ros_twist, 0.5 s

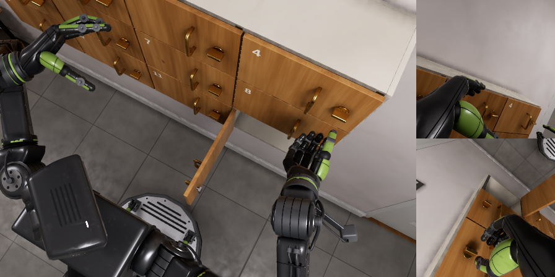R 426 -397 1427, 100 -1 2, 2 9 -100, 30, tips 15 24 124, 21 69 125, 4 69 125, -12 70 122, -27 72 109. L 321 70 1533, 30 -92 -25, -89 -17 -42, 96, tips 15 12 123, 21 -106 124, 4 -106 125, -13 -107 122, -28 -104 102. Camera 112 -298 2163, 26 15 -95, 48 -88 -1

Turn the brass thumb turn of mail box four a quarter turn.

right_twist: {linear: {x: 0.005, y: -0.002, z: -0.003}, angular: {x: -0.12, y: 0.01, z: 0.01}}
right_gripper: {position: 0.030}
right_thumb: {thumb_x: 0.000, thumb_y: 0.000, thumb_z: 0.000}
right_index: {index_x: 0.000, index_y: 0.000, index_z: 0.000}
right_middle: {middle_x: 0.000, middle_y: 0.000, middle_z: 0.000}
right_ring: {ring_x: 0.000, ring_y: 0.000, ring_z: 0.000}
right_little: {little_x: 0.000, little_y: 0.000, little_z: 0.000}
left_twist: {linear: {x: 0.001, y: 0.001, z: 0.000}, angular: {x: 0.00, y: 0.00, z: 0.00}}
left_gripper: {position: 0.096}
left_thumb: {thumb_x: 0.000, thumb_y: 0.000, thumb_z: 0.000}
left_index: {index_x: 0.000, index_y: 0.000, index_z: 0.000}
left_middle: {middle_x: 0.000, middle_y: 0.000, middle_z: 0.000}
left_ring: {ring_x: 0.000, ring_y: 0.000, ring_z: 0.000}
left_little: {little_x: 0.000, little_y: 0.000, little_z: 0.000}
